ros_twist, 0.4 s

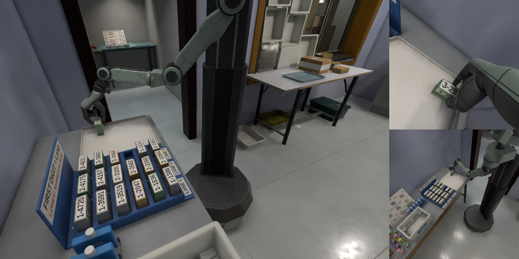R 229 -680 80, -4 7 -100, 54 -84 -8, 22, tips 19 27 148, 20 85 150, 8 52 89, -13 48 79. Base. Camera 1047 -25 587, -84 -12 -54, -13 99 -1

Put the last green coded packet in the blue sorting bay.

twist: {linear: {x: 0.001, y: 0.002, z: -0.009}, angular: {x: 0.00, y: 0.00, z: 0.00}}
gripper: {position: 0.022}
thumb: {thumb_x: 0.000, thumb_y: 0.000, thumb_z: 0.000}
index: {index_x: 0.000, index_y: -0.003, index_z: 0.000}
middle: {middle_x: 0.000, middle_y: 0.000, middle_z: 0.000}
ring: {ring_x: 0.000, ring_y: 0.000, ring_z: 0.000}
cmd_vel: {linear: {x: 0.000, y: 0.000}, angular: {z: 0.000}}
